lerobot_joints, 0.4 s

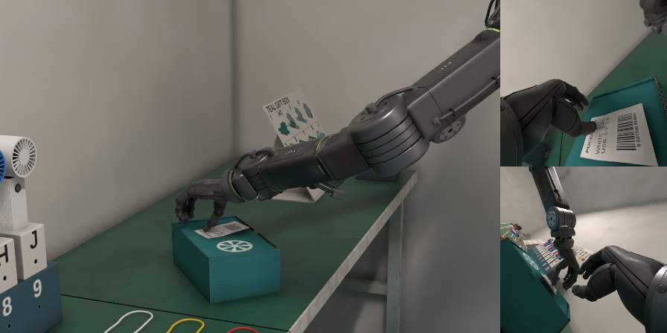R joints 31 20 -58 70 -1 27 25, 564 49 941, 57 66 -48, 13 51 85, 20, tips 13 23 104, 18 56 106, 4 55 105, -11 56 102, -23 58 91. L joints 52 37 -78 75 2 -22 70, 659 156 904, 40 -13 -91, -87 27 -42, 30, tips 13 -18 104, 18 -61 105, 4 -60 106, -11 -61 102, -23 -62 91. Torso joints 829. Base. Camera 166 1533 1369, 26 -93 -24, -96 -27 -1
{"right_j1.pos": 31.1, "right_j2.pos": 19.6, "right_j3.pos": -57.6, "right_j4.pos": 69.7, "right_j5.pos": -0.8, "right_j6.pos": 27.3, "right_j7.pos": 25.5, "right_grip.pos": 25, "right_thumb_x.pos": 12.6, "right_thumb_y.pos": 22.9, "right_thumb_z.pos": 104.5, "right_index_x.pos": 17.6, "right_index_y.pos": 56.1, "right_index_z.pos": 105.6, "right_middle_x.pos": 3.7, "right_middle_y.pos": 55.3, "right_middle_z.pos": 105.4, "right_ring_x.pos": -10.6, "right_ring_y.pos": 56.0, "right_ring_z.pos": 102.3, "right_little_x.pos": -23.1, "right_little_y.pos": 58.0, "right_little_z.pos": 91.5, "left_j1.pos": 51.6, "left_j2.pos": 36.5, "left_j3.pos": -77.8, "left_j4.pos": 74.9, "left_j5.pos": 1.7, "left_j6.pos": -22.3, "left_j7.pos": 70.2, "left_grip.pos": 37, "left_thumb_x.pos": 12.8, "left_thumb_y.pos": -17.8, "left_thumb_z.pos": 104.5, "left_index_x.pos": 18.1, "left_index_y.pos": -60.8, "left_index_z.pos": 105.2, "left_middle_x.pos": 3.6, "left_middle_y.pos": -60.4, "left_middle_z.pos": 105.5, "left_ring_x.pos": -10.6, "left_ring_y.pos": -61.1, "left_ring_z.pos": 102.4, "left_little_x.pos": -23.0, "left_little_y.pos": -62.2, "left_little_z.pos": 91.3, "t1.pos": 829.1, "forward.pos": 0.0, "left.pos": 0.0, "turn_left.pos": 0.0}

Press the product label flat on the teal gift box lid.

{"right_j1.pos": 31.3, "right_j2.pos": 25.1, "right_j3.pos": -54.5, "right_j4.pos": 69.5, "right_j5.pos": 1.2, "right_j6.pos": 38.9, "right_j7.pos": 27.7, "right_grip.pos": 25, "right_thumb_x.pos": 12.4, "right_thumb_y.pos": 23.1, "right_thumb_z.pos": 104.4, "right_index_x.pos": 17.6, "right_index_y.pos": 56.0, "right_index_z.pos": 105.5, "right_middle_x.pos": 3.7, "right_middle_y.pos": 55.3, "right_middle_z.pos": 105.5, "right_ring_x.pos": -10.6, "right_ring_y.pos": 56.4, "right_ring_z.pos": 102.3, "right_little_x.pos": -23.0, "right_little_y.pos": 58.1, "right_little_z.pos": 91.4, "left_j1.pos": 51.2, "left_j2.pos": 36.3, "left_j3.pos": -77.6, "left_j4.pos": 74.4, "left_j5.pos": 1.2, "left_j6.pos": -22.0, "left_j7.pos": 70.3, "left_grip.pos": 48, "left_thumb_x.pos": 11.0, "left_thumb_y.pos": -9.8, "left_thumb_z.pos": 105.1, "left_index_x.pos": 18.1, "left_index_y.pos": -60.9, "left_index_z.pos": 105.2, "left_middle_x.pos": 3.6, "left_middle_y.pos": -60.5, "left_middle_z.pos": 105.5, "left_ring_x.pos": -10.6, "left_ring_y.pos": -60.7, "left_ring_z.pos": 102.3, "left_little_x.pos": -23.1, "left_little_y.pos": -62.0, "left_little_z.pos": 91.2, "t1.pos": 828.8, "forward.pos": 0.0, "left.pos": 0.1, "turn_left.pos": 0.0}
